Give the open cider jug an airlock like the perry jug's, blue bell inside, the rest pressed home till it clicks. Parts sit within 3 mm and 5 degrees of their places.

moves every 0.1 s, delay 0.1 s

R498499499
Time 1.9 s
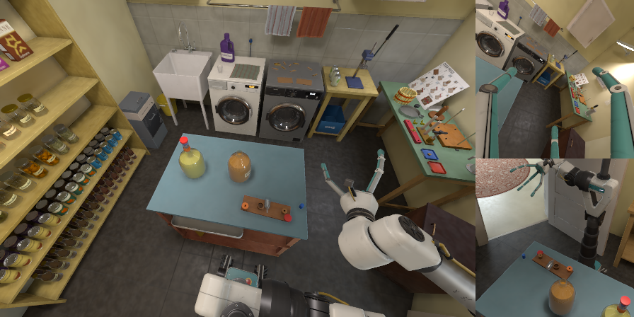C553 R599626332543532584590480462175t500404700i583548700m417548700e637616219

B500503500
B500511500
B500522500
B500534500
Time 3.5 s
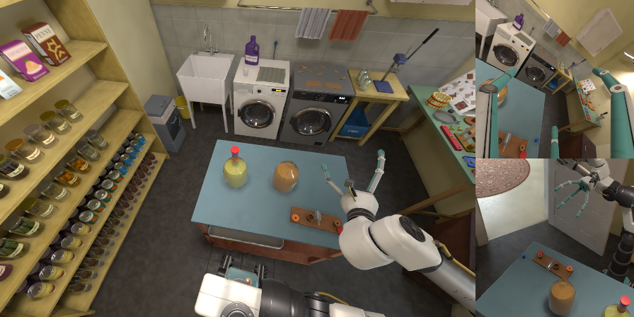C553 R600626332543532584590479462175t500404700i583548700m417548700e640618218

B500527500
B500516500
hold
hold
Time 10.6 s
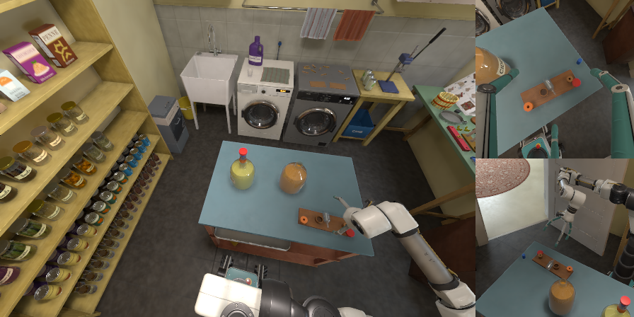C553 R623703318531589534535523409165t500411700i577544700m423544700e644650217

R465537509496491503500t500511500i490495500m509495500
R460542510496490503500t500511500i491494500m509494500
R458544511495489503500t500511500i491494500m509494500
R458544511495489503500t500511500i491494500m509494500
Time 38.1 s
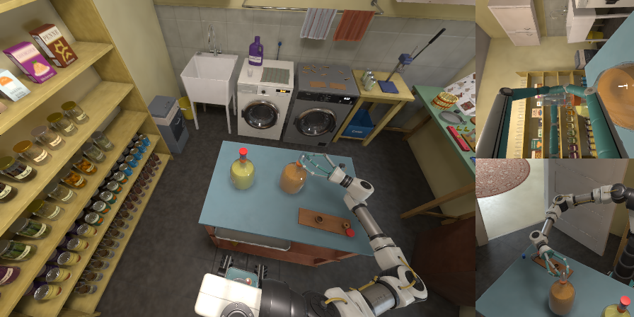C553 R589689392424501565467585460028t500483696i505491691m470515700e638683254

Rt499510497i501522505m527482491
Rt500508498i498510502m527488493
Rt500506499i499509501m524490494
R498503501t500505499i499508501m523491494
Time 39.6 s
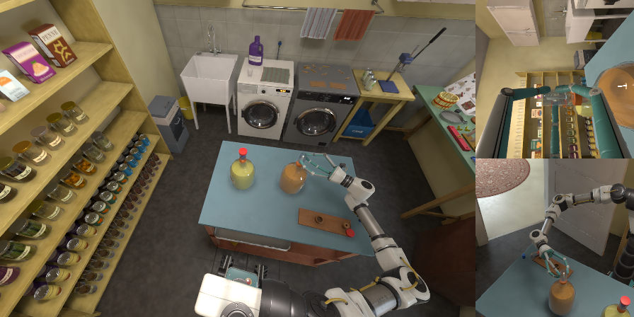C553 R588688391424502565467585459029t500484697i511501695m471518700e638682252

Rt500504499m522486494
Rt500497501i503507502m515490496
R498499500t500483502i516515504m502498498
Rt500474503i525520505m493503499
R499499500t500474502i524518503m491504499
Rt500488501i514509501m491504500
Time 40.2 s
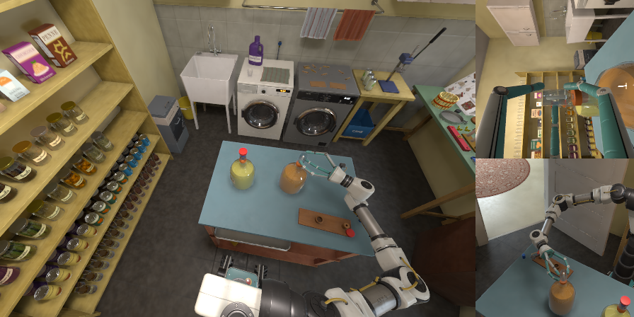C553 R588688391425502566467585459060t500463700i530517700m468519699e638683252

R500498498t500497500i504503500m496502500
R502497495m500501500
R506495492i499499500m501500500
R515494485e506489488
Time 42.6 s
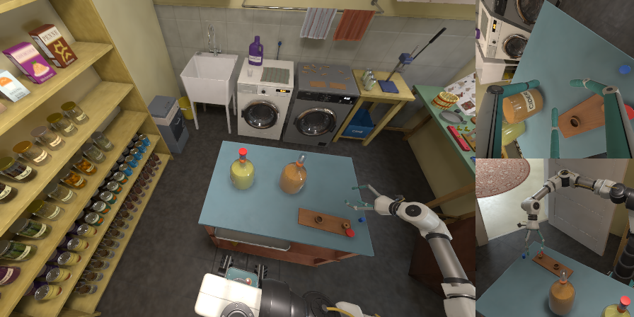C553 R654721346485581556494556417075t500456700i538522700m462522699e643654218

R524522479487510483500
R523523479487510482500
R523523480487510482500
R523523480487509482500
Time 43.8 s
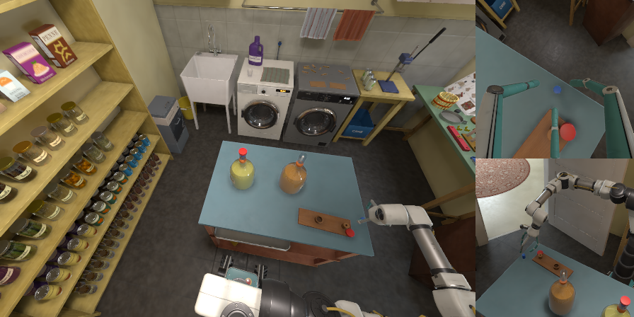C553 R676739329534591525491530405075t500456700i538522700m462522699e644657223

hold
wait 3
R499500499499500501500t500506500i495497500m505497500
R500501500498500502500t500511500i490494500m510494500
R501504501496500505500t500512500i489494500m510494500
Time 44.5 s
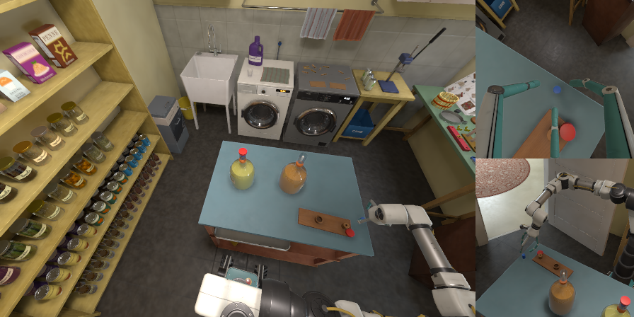C553 R676740329533591525491529405069t500460700i535520700m465521700e644657223

R503506502494500508500t500502500i498499500m502499500
R505510503491500512500t500513497i485491496m515491496
R506512503489500514500t500503500i497498500m502499500
R506514504488500516500t500508498i490494498m509495498
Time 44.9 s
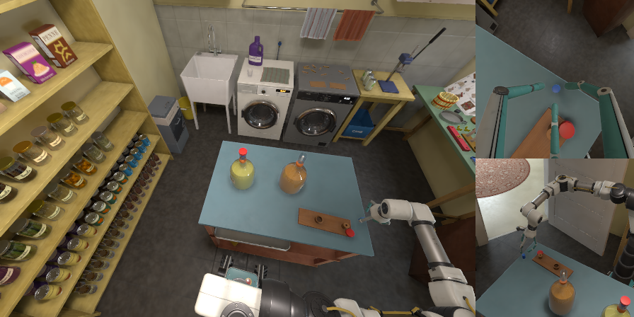C553 R677744329521596516488518403036t500474698i520512698m479512698e644661231

R506513504488500516500t500497501i504503502m496502502e497515543
R505512504490500514500i503502501
R504511503492500511500
R502511501494500507500
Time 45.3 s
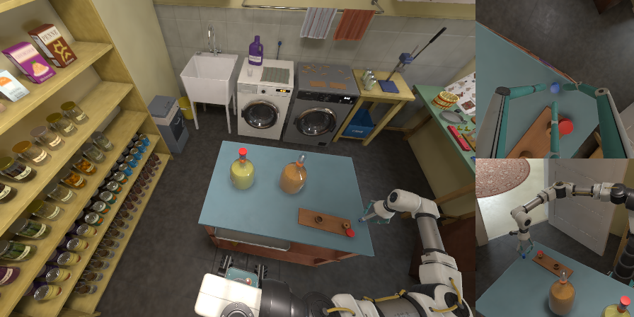C553 R678748330506600504486505401042t500472699i523514700m476514699e643664241

R500513500496500504500
R499513499
R499511499
R498507499
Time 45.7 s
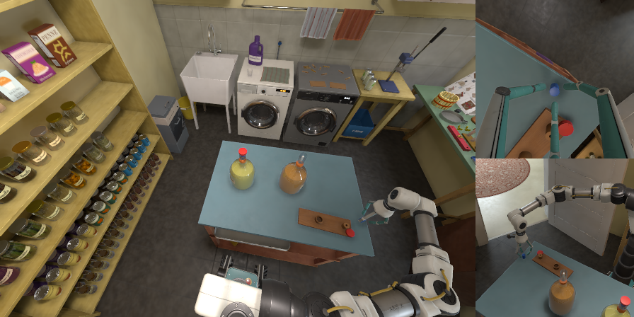C553 R678753330500600500486500401043t500472699i524514700m476514699e642667248

hold
hold
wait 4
Rt500505500i495497500m505497500
R499499499501501501500t500510500i490494500m510494500
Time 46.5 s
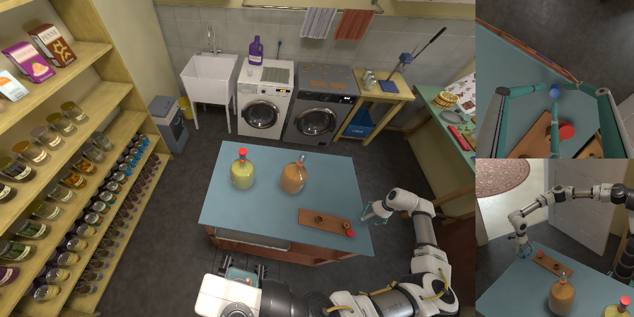C553 R678754330500600500486500401043t500472699i524514700m476514699e642668248

Rt500511500
Rt500510498i487492496m513493496
Rt500501500i498499500m501499500
Rt500503500i496498499m504498499
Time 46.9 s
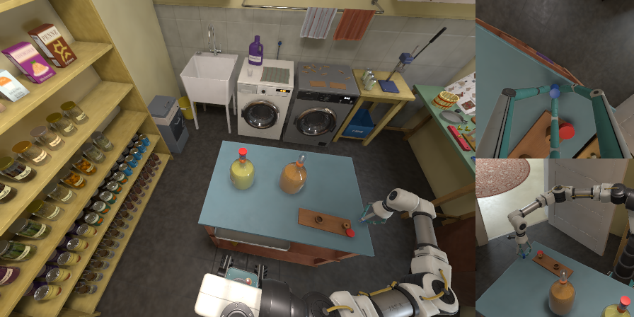C553 R678754330499600500485500401020t500483699i514508699m486508699e642668248

Rt500510497i488493496m512493496
R498497500t500519493i477487490m523487490
R498493499i477487490m523487490
R498487499t500513495i481488492m519489492
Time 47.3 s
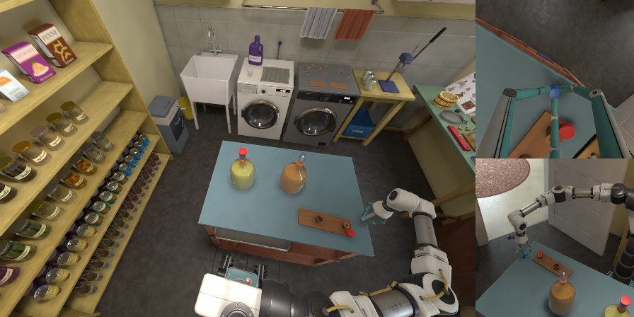C553 R678754330499600501485500401017t500485698i513508699m487508699e642668248

R498477499500500499500t500511497i483489493m518489493
R497469500m517490493
R491461503503498497500t500511497
R484456507505496494500i484491494m516490494
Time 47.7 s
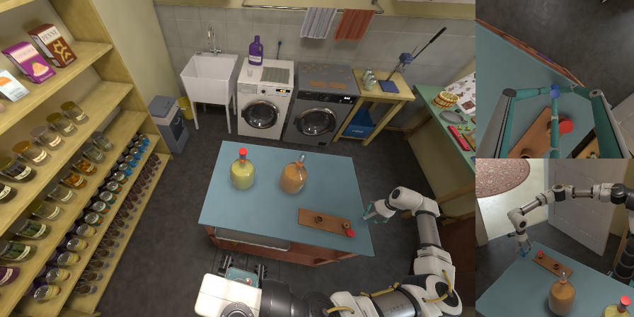C553 R678749330500600501485501401017t500485698i513507699m487508699e642666247

R475451510509494490500t500510497m515491495
R468446514511493488500i485492494m514491495
R465444515513492486500i486492494m514492495
R464443516513491486500t500509497i487492495
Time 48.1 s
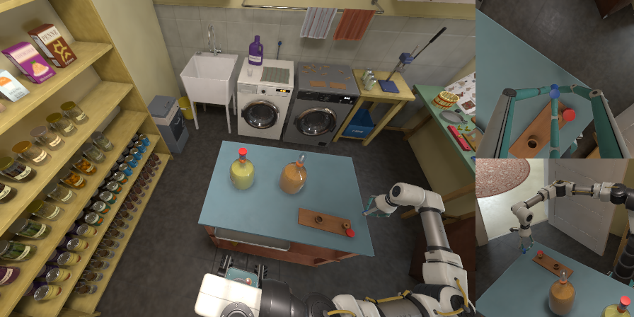C553 R672733334510599509491510401018t500485698i513508699m487507699e644661240

R464444516513491486500m513493495
R464444517513491486500i488492495
R463444517514491486500i488493495
R464445516514491486500
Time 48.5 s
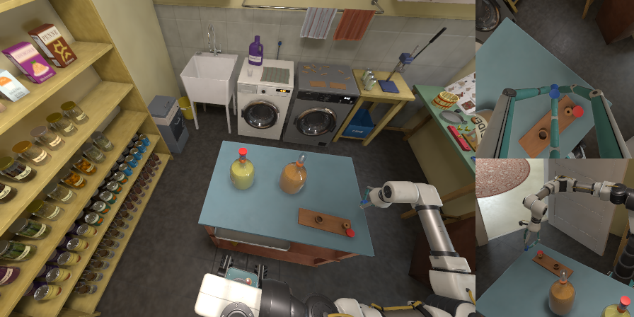C553 R662714341524593526504526403018t500484698i513507699m486508699e644656233

R464445516514491486500
R464445516513492486500i487492495m514492495
R464445517513491486500
R464446518512491487500
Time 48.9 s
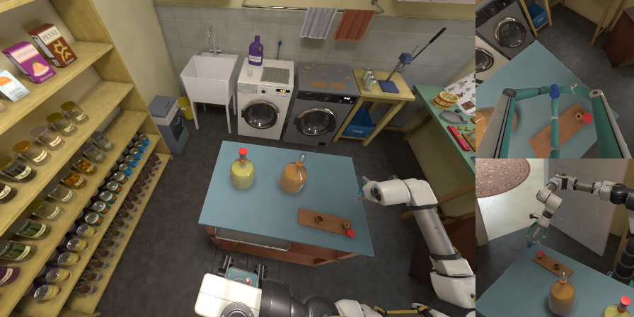C553 R651695348536583544519539410018t500485698i513508699m487508699e645654232

R463448519511490488500e500492512
R461450521509490489500
R457454524505488491500
R455459526500487494500
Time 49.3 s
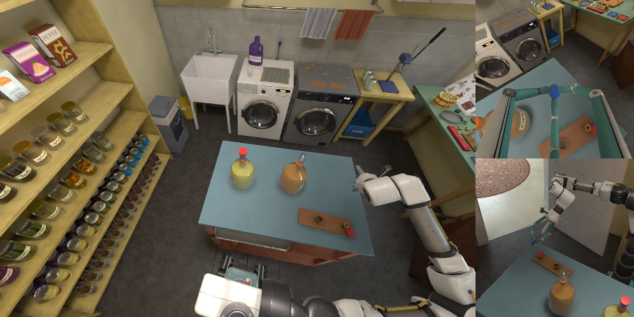C553 R640677356541570558535546419018t500484698i513507699m487508699e645652237

R453467529493487497500
R453476530488487501500
R456486529484488504500
R460493527482489505500
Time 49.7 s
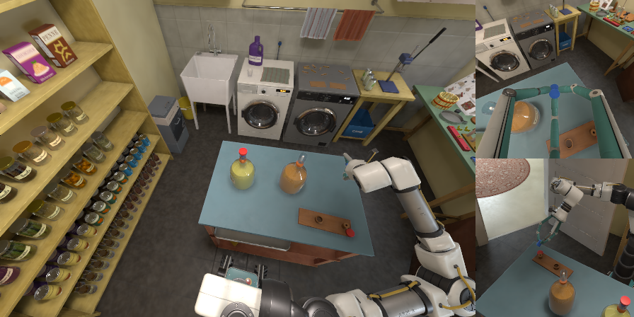C553 R625665366536571560549540423018t500484698i513507699m487508699e642650255

R464497525481489506500
R465499524480490506500
R466500524480490507500e474485549
R466502524480490507500e472477545
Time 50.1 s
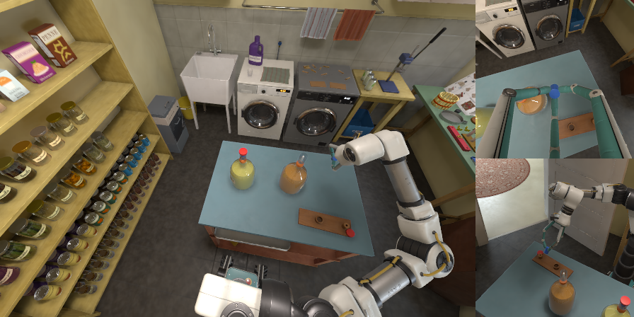C553 R612665374523585547557527422018t500484698i513507699m487508699e636646274

R466501524481491507500e470471541
R466501524481491507500e467469539
R466501524481491506500e462468539
R467502524482491506500e459471538
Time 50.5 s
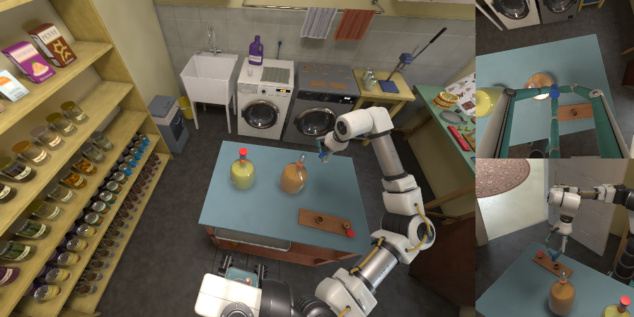C553 R600667381511596527564514424018t500484698i513507699m487508699e625637290

R471501521484492506500e458475537
R475500518486493505500e459481532
R482500512490495504500e468488525
R487500508494497502500
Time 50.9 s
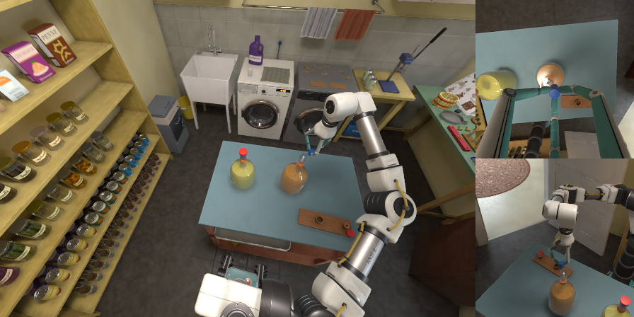C553 R590668387502600507571503429018t500484698i513507699m487508699e611628302

R493499503497498501500
R496499500
hold
hold
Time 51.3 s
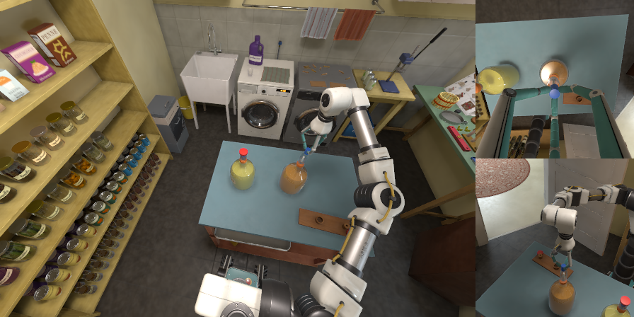C553 R587668389500600501573500431018t500484698i513507699m487508699e606626306

hold
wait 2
R497503499
R495507500499500500500
R495512500
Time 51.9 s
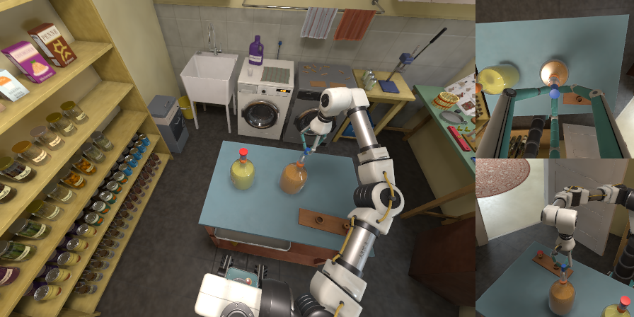C553 R586669389500600501573501431018t500484698i513507699m487508699e606626306

R496515500
R497517499
R498516498
R498512499
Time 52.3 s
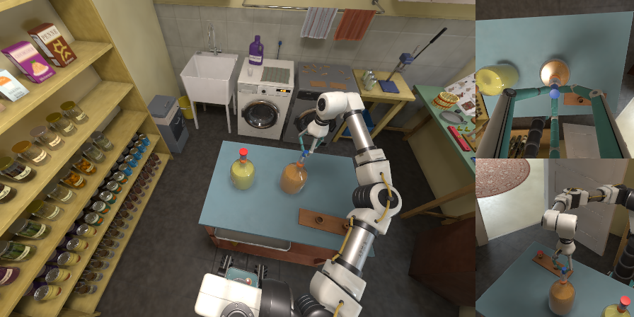C553 R586674389500600500573500432018t500484698i513507699m487508699e606629307

R498508499
R499504499
hold
hold
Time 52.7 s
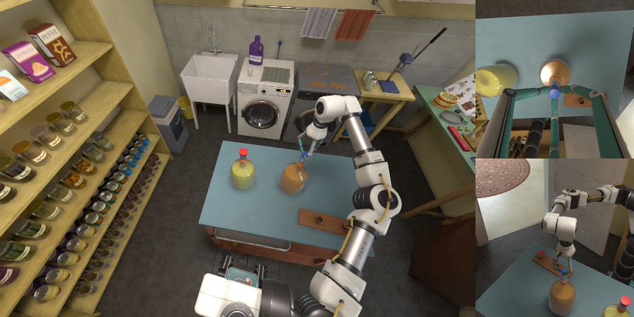C553 R586678389500600500573500432018t500484698i513507699m487508699e607631306

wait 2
Rt500504499i493497498m507496497
Rt500501500i500500501m500500501
Rt500499500i501500500m499500500
Rt500498500i501500500m499501500
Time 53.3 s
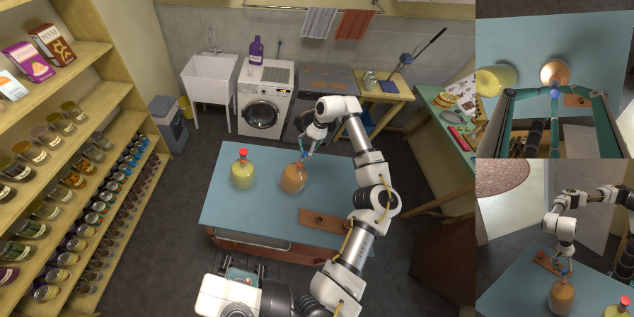C553 R586678389500600500573500432019t500484699i513508699m486508699e607631306

Rt500498500i502501499m499501499
Rt500497500m498501500
Rt500491500i508505500m492505500
Rt500486500i513507500m487507500
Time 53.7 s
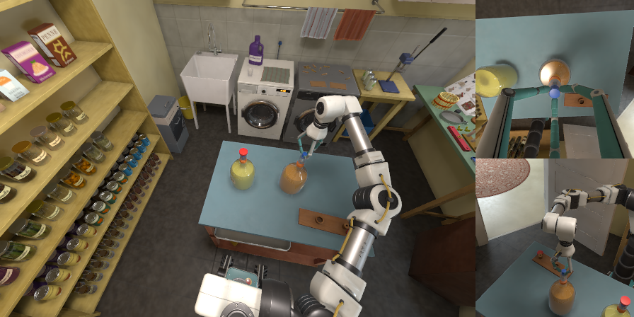C553 R586678389500600500573500432024t500481699i516509699m484509699e607631306

Rt500485500i514508500m486508500
Rt500491501
hold
hold
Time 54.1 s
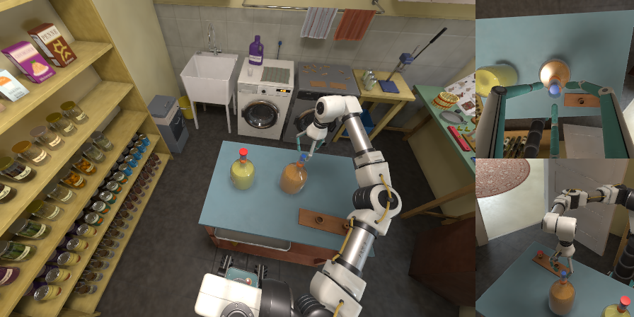C553 R586678389500600500573500432057t500465699i530517699m470517699e607631306

hold
R497499498
R497497498
R498493499
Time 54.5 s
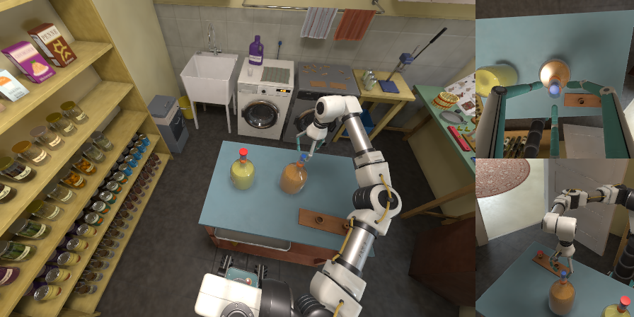C553 R585678389500600500573500432059t500464700i531518699m469518699e607631306

R498488499501500499500
R498485498502500499500
R497486495504500499500
R497490493507500498500
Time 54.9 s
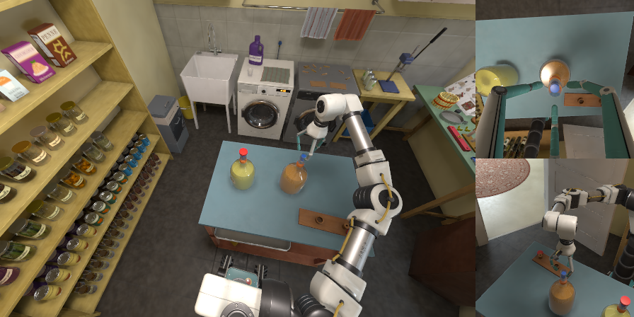C553 R585675389500600501573500432059t500464700i531518699m469518699e607629306

R497494492508500498500
R497496492509500498500
R497496492509500498500
R497496492510500498500
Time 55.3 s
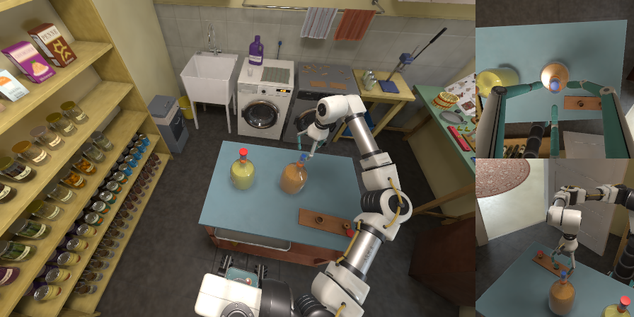C553 R585673387503600509573504432059t500464700i531518699m469518699e612629302

R496496491510500498500
R496496491510500498500
R497497492508500498500
R497497493506500499500
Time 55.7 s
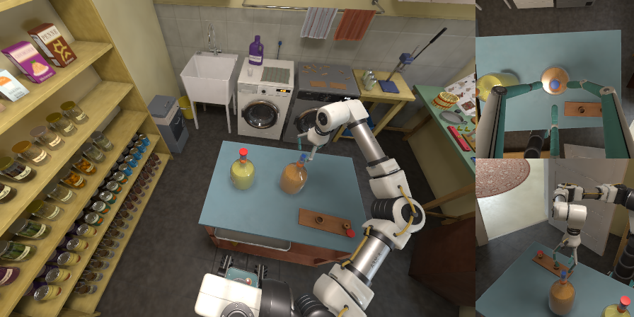C553 R585672386505598521573511433059t500464700i531518699m469518699e618630296

R497498496504500499500
hold
hold
R498498499
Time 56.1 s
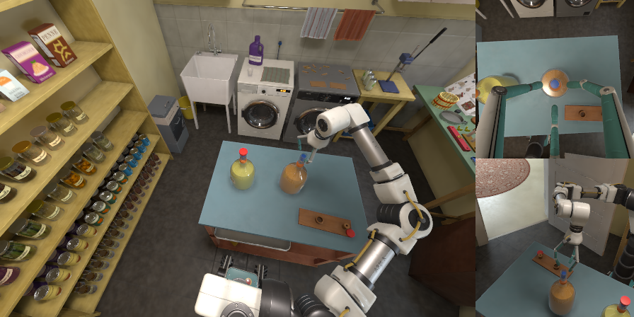C553 R584671385507596527573513433059t500464700i531518699m469518699e621630293

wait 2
R499499498501501501500
R500500498502502503500
R501502497504503505500
R502503497506505508500
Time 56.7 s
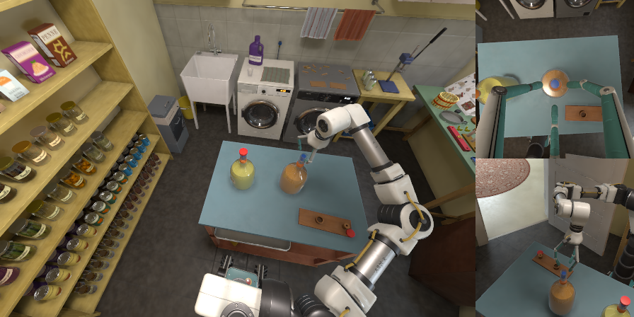C553 R584671385506596527572515433059t500464700i531518699m469518699e622631292

R504505495508507511500
R505507495510509514500
R505508494511510516500
R505508494511510516500
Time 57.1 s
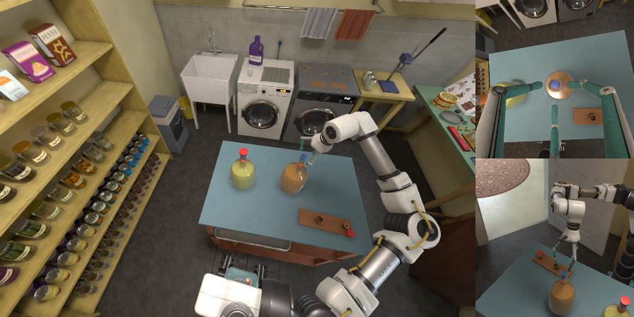C553 R585673384497594535565528429059t500464700i531518699m469518699e628636286

R505508494511510516500
R505509494511510516500
R505509493511510516500
R505508494511509516500
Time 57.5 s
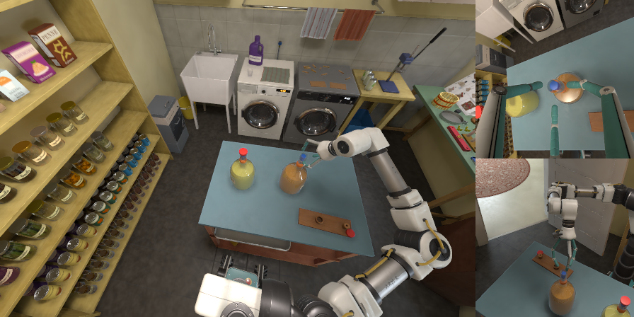C553 R586676384485586548549549428059t500464700i531518699m469518699e635643275

R504507494509508514500
R502507495508507512500
R500509497505505508500
R499511498504503505500
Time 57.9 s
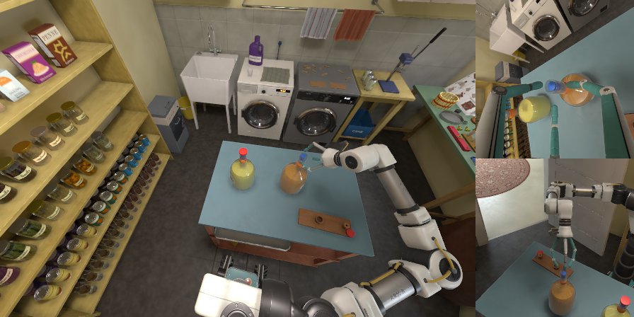C553 R588678383477577559532564430059t500464700i531518699m469518699e640650264

R499513499
R499513499
R499512499
R498510499
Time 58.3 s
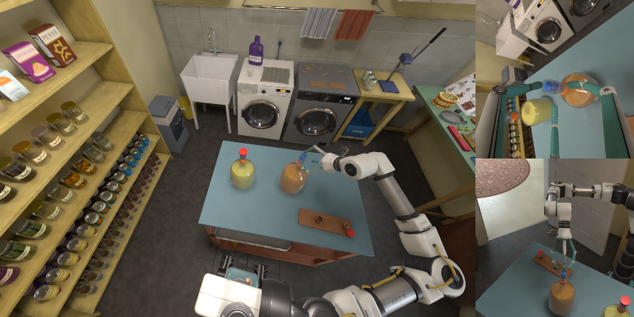C553 R588682383475574563527567431059t500464700i531518699m469518699e641653260

R498507499
hold
hold
hold
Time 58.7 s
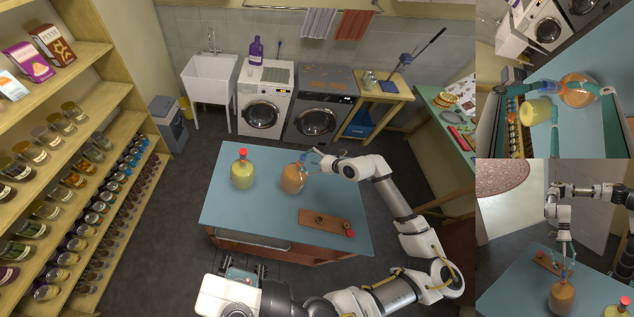C553 R588685383475574563527567431059t500464700i531518699m469518699e641654259

hold
R498500499
R498502499
R498503499
hold
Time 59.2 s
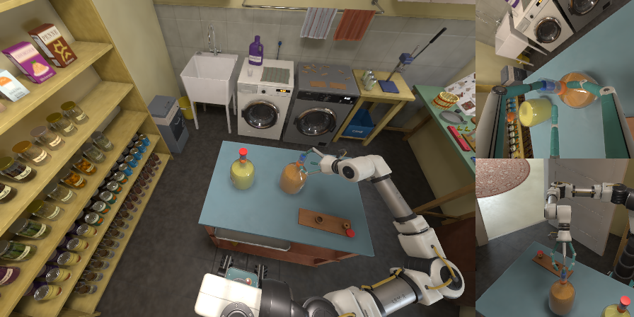C553 R588686383475574563527567431059t500464700i531518699m469518699e641654259

hold
hold
R499499499
hold
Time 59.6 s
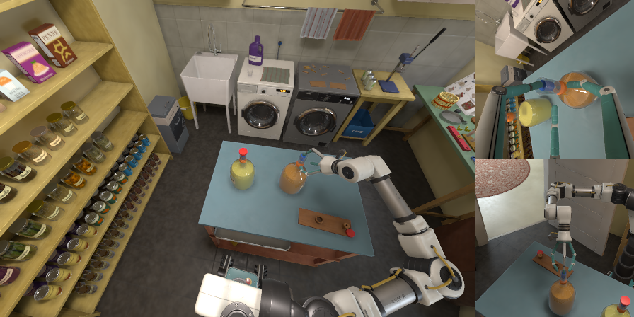C553 R588687383475574563527567431059t500464700i531518699m469518699e641654259

R499499498
Rt500500499
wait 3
R498498499
R498496499t500500501e501497497
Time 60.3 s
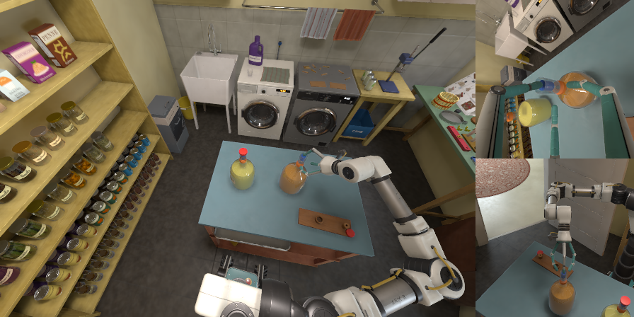C553 R588687382475574563527567431060t500463699i531518699m469518699e642654259

R498494499
R499492499
R499491499
R498489499
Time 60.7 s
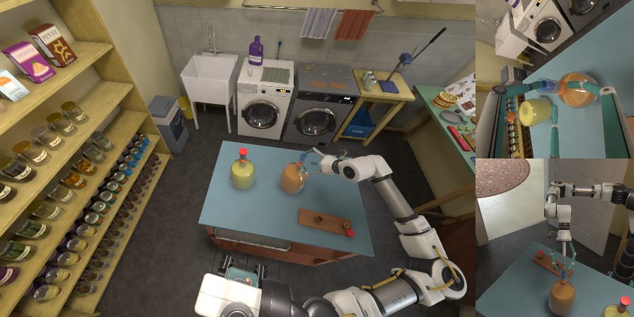C553 R588685382475574563527567431060t500463700i531518699m469518699e642653259

R498486499
R498483499
R498479499
R497478500498501498500
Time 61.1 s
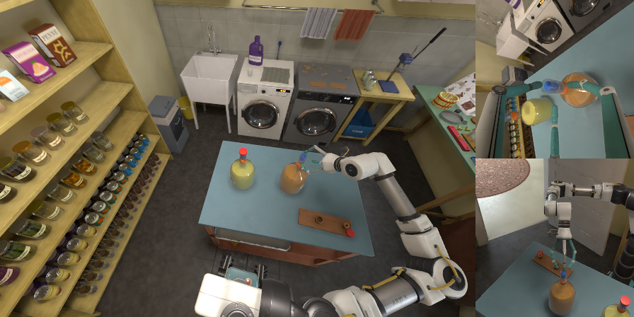C553 R588681382475574563527567431060t500463700i531518699m469518699e641652259

R496479501496501496500
R494483503492501493500
R491488504489501490500
R490490505487502488500
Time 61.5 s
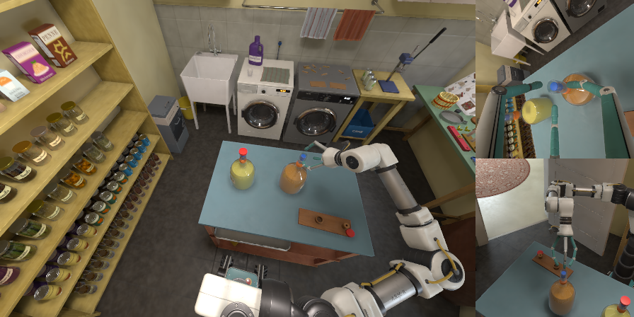C553 R587675383480578559530562427060t500463700i531518699m469518699e640648265

R488491506486502486500
R488491506485502485500
R488492506485502484500
R488492507485502484500
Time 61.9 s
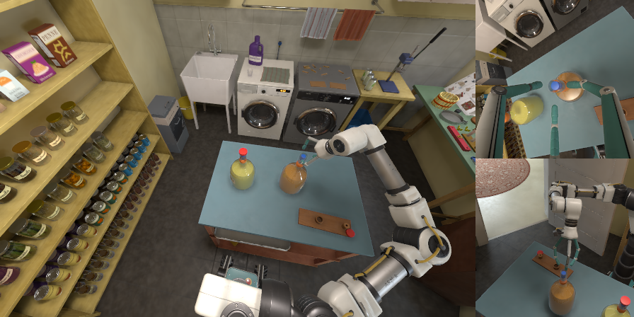C553 R585673384494589545537544418060t500463700i531518699m469518699e633640278

R489492506485502485500
R490492505487502487500
R492493504489502489500
R494495503492502491500
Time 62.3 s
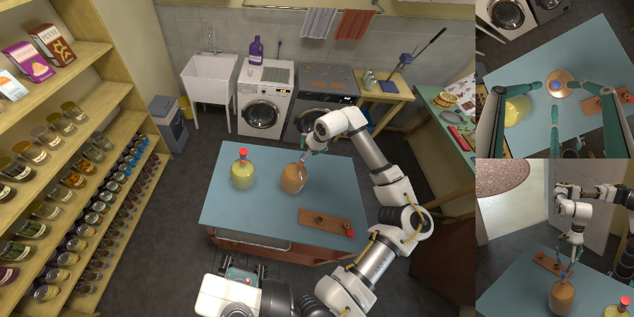C553 R583672385510595529540523411060t500463700i531518699m469518699e622632292

R495496501495501494500
R497498500
hold
hold
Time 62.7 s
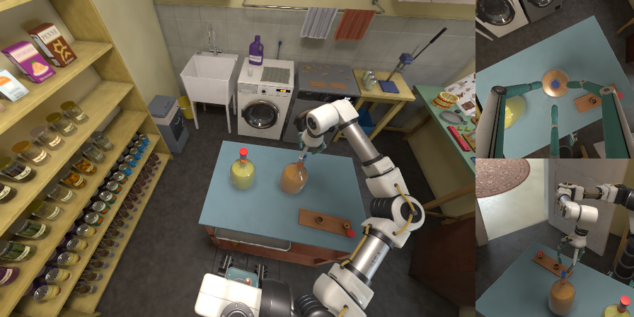C553 R583671385516596523541515410060t500463700i531518699m469518699e617628297

hold
hold
R501498496501501499500
R505498491503502499500
R512498482507504498500
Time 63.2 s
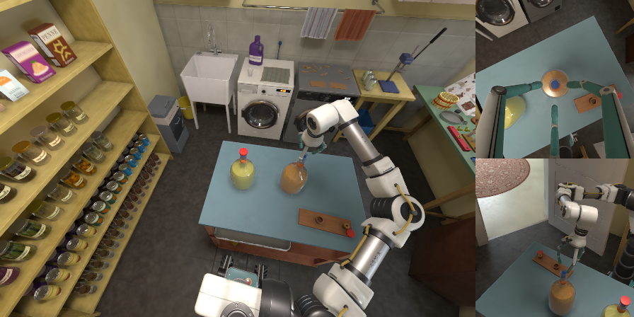C553 R583671385516596523540515410060t500463700i531518699m469518699e617628297

R518497474510505498500
R526496465514507497500e538505452
R532495459517509497500
R535496454519510496500
